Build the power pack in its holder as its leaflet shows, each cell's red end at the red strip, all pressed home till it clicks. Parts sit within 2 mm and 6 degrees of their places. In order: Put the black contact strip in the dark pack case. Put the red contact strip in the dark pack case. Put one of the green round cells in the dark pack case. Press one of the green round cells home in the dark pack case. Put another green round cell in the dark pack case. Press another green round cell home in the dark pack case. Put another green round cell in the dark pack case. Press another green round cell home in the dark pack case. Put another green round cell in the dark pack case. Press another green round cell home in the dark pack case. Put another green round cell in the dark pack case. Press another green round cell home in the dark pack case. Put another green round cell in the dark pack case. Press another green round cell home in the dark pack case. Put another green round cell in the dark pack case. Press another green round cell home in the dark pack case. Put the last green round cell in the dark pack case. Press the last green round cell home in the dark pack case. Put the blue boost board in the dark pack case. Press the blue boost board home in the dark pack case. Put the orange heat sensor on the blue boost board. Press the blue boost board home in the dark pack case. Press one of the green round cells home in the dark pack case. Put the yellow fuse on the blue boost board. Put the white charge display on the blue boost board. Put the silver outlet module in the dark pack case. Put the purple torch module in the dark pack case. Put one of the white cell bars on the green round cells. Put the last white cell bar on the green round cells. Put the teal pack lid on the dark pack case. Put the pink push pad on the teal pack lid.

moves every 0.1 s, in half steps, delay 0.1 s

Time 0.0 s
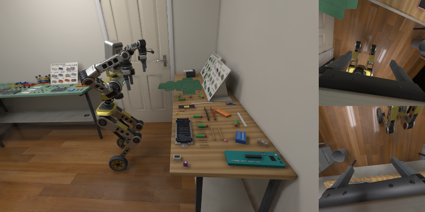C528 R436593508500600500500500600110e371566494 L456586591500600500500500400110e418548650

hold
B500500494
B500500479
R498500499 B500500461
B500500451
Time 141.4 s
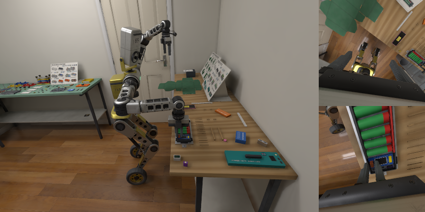C528 R511648430500600500599500488017e439592429 L508556584500600500527500404110e459528630

R500486500
R500482500
R503482500
R513488499
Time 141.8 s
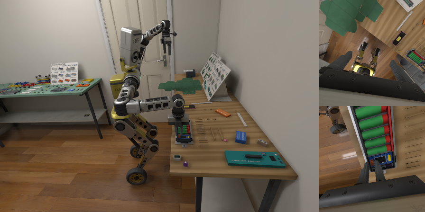C528 R511645430500600500599500488017e439592429 L508556584500600500527500404110e459528630

R524498497500498500500
R531504495
R529506496500500500483
R518512498
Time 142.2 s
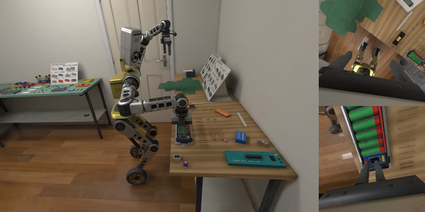C528 R516644430500600500599500489017e443593430 L508556584500600500527500404110e459528630

R506516499
R498514499
R498510499
hold
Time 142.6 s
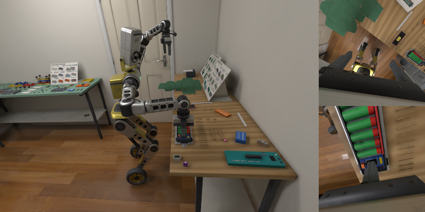C528 R518647429500600500599500488000e446594430 L508556584500600500527500404110e459528630

hold
hold
R502508501
R502516501
R502520501
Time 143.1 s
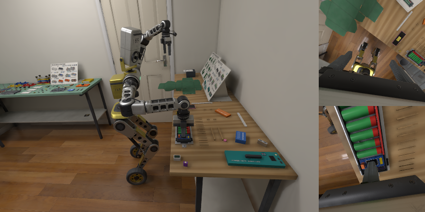C528 R518648429500600500599500488000e446594430 L508556584500600500527500404110e459528630

R500520500
R500524500
R500530500
R499530502500498503500
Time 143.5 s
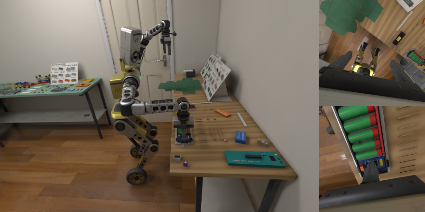C528 R518650430501600500599499488000e446594430 L507556584500600500527500404110e459527630

hold
hold
R499516502
R500502500
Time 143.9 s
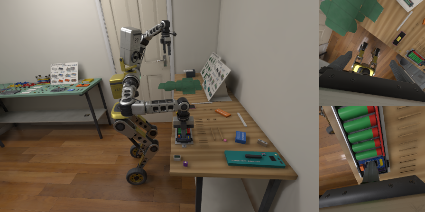C528 R518650430501600500599499488000e446594430 L507556584500600500527500404110e459527630

R499482502
R500464507
R504462537
R509474567
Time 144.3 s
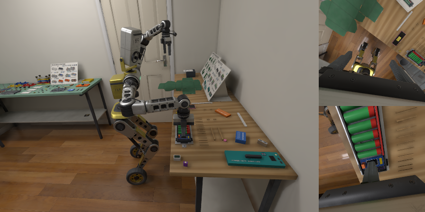C528 R518645431500600500599500489000e446594430 L508556584500600500527500404110e459528630

R510488580
R510496573
R506504551
R504508529
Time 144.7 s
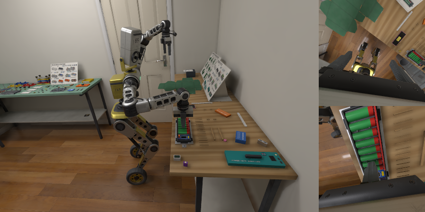C528 R520643447500600500599500489000e449595431 L508556584500600500527500404110e459528630

R502508514
R500506503
R500504500
hold
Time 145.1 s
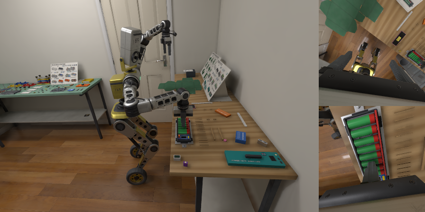C528 R520644449500600500599500489000e451596431 L508556584500600500527500404110e459528630

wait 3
R500508500
R500516500
R500522500
R500522500
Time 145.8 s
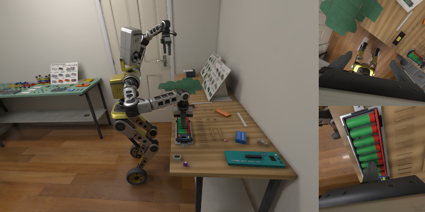C528 R520646449500600500599500489000e451596431 L508556584500600500527500404110e459528630

R500528500
R500536500
R498536499
R498538499500500503500
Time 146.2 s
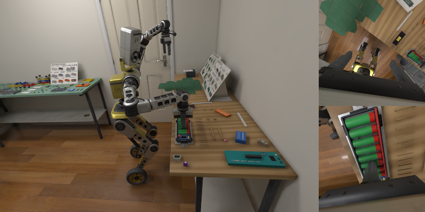C528 R520647449501600500599499489000e450596431 L507556584500600500527500404110e459527630

hold
hold
R500520500
R500504500
R500490500
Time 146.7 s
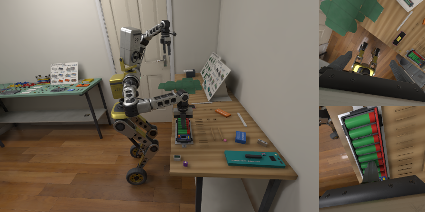C528 R520647449501600499599499489000e451596431 L507556584500600500527500404110e459528630

R500478500
R500474500
R500482500
R500490500
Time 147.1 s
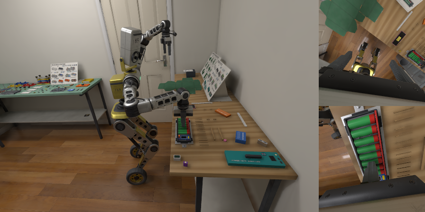C528 R520644449500600500599500489000e451596431 L508556584500600500527500404110e459528630

R500494500
hold
hold
hold
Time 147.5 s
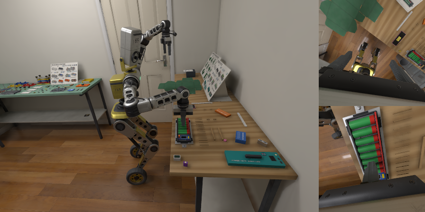C528 R520642449500600500599500489000e451595431 L508556584500600500527500404110e459528630

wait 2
R500486514500498500524
R497474535500496500500
R494480574500488500500
R487494608500480500500
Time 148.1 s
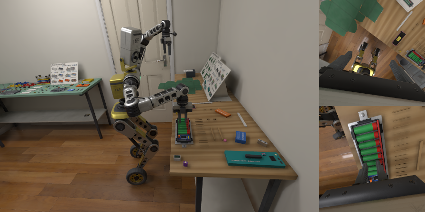C528 R520638454500600500600500491024e452595431 L508556584500600500527500404110e459528630

R486500624500474500500
R486502627500470500500
R488502628502468501500e571514528
R487502626502470501500e576510534
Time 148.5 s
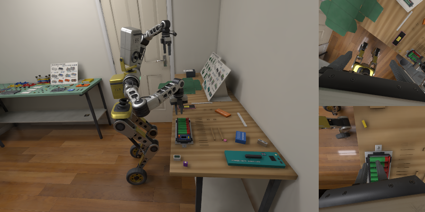C528 R517638481500600500599500512024e462598434 L508556584500600500527500404110e459528630

R488504614500476500500e576514541
R489508595500482500500
R492518560502490501500
R496526527
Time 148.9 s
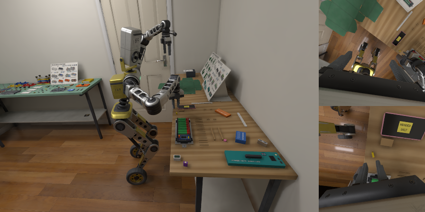C528 R514640504500600499596500528024e478601443 L508556584500600500527500404110e459528630

R500520507
R502510501
R500504500
hold
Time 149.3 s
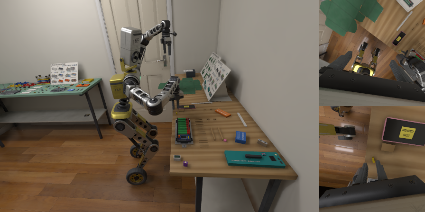C528 R514643506500600500596500528024e479603444 L508556584500600500527500404110e459528630

hold
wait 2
R504522498
R510542497
R507546497
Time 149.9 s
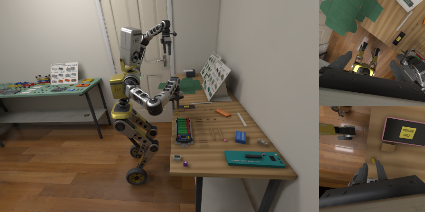C528 R514645506500600500596500528024e479604444 L508556584500600500527500404110e459528630

R503534500
R501522498
R501512498
R500504500
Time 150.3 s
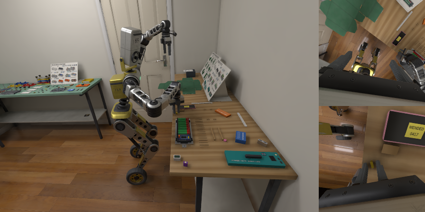C528 R515653505500600500596500528024e478606444 L508556584500600500527500404110e459528630

hold
R500500500500498500476
hold
R500500500500500500500
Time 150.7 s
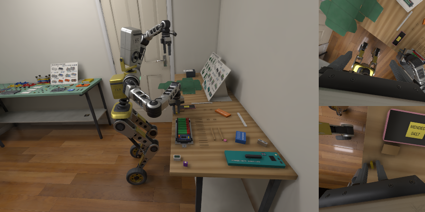C528 R515653505500600500596500529012e478607444 L508556584500600500527500404110e459528630

hold
hold
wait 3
R500474500
R502446494
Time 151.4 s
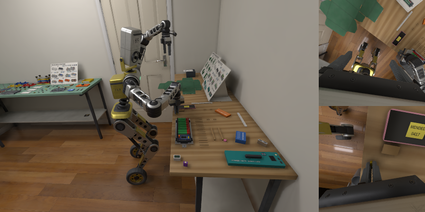C528 R515653505500600500596500529006e478607444 L508556584500600500527500404110e459528630

R506422467500504500500
R509418435500508500500
R512444403500512500500
R514478380500516500500
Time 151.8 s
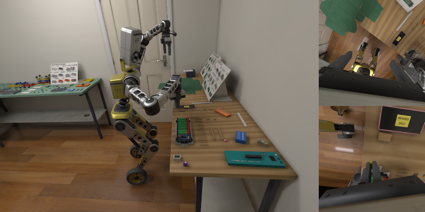C528 R517637496500600500597500525006e475601441 L508556584500600500527500404110e459528630

R514496368499522502500
R516500367500524500500
R516500369498524499500
R516502369498524499500
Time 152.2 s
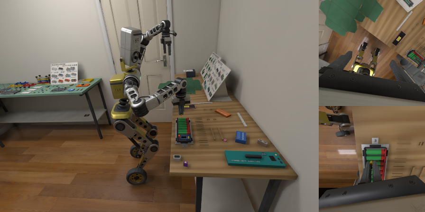C528 R520636467500600501600500509006e460597434 L508556584500600500527500404110e459528630

R516502369498522499500
R516502369497520500500
R514510383497516500500
R512522403498512499500
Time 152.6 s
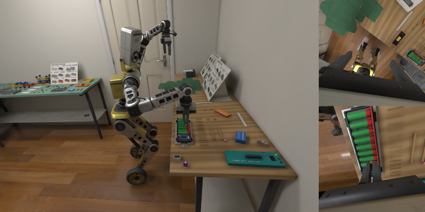C528 R524636439500600500600500493006e454596432 L508556584500600500527500404110e459528630

R507530441498508499500
R504530476
R502522497
R502512501
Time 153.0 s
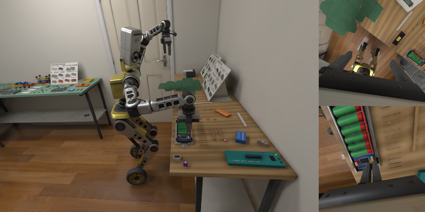C528 R525642429500600500599500488006e453596432 L508556584500600500527500404110e459528630

R502506501
hold
hold
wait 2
R500512500
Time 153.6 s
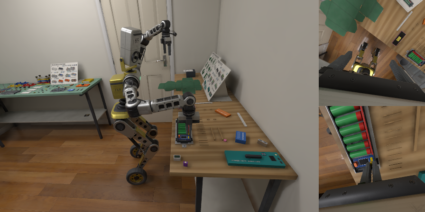C528 R525643429500600500599500488006e453597432 L508556584500600500527500404110e459528630

R500524500
R500528500
R500524500
R499520502
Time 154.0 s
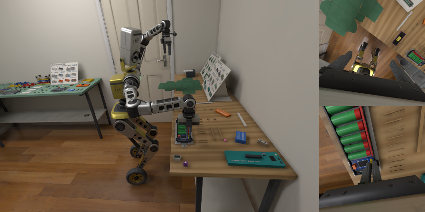C528 R525647429500600500599500489006e453597432 L508556584500600500527500404110e459528630

R500516500
R500520500
R500526500
R500528500
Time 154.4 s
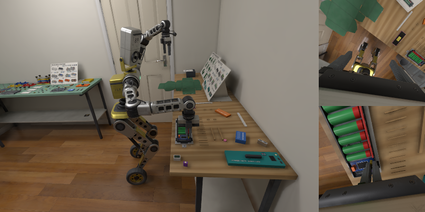C528 R525649429501600500599499488006e453597431 L507556584500600500527500404110e459527630

hold
hold
R500516500
R500506500
R500500500
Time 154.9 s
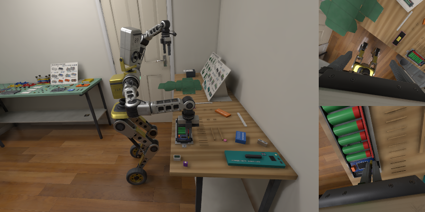C528 R525649429501600500599499488006e453597431 L507556584500600500527500404110e459528630

R502496501
hold
hold
hold
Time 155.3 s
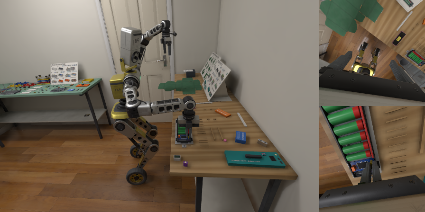C528 R525649429500600500599500488006e453597432 L508556584500600500527500404110e459528630

R500496500500500500510
R500496500500500500509
hold
R500500500
R500490500
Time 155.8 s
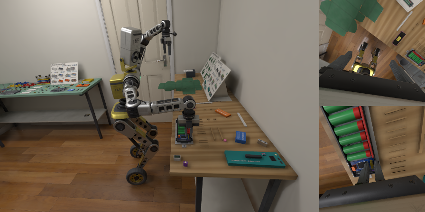C528 R525648429500600500599500488015e453597432 L508556584500600500527500404110e459528630

R498470496
R489458480500516500523
R472464453500546500500
R462476436500574500500
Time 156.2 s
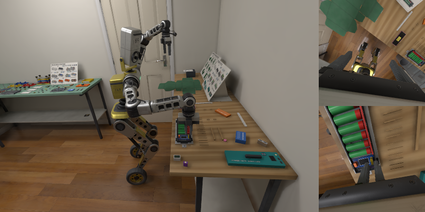C528 R524643427500600500599500484020e453597431 L508556584500600500527500404110e459528630

R460490432500588500500
R462498436500592500500
R465500439499594502500
R465500439499594502500
